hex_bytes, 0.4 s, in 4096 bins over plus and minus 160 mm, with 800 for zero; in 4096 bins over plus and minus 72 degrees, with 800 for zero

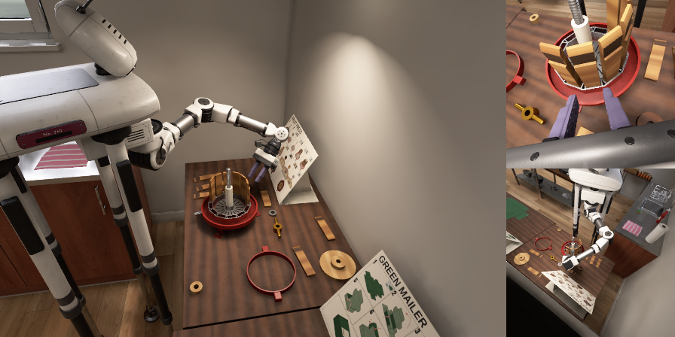R 19 794 1085, -52 71 -48, -67 1 74, 36. Base. Camera 1730, 1 57 82, 100 -2 0

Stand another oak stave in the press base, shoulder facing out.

55F8316EDA7A8555E69A3800800800
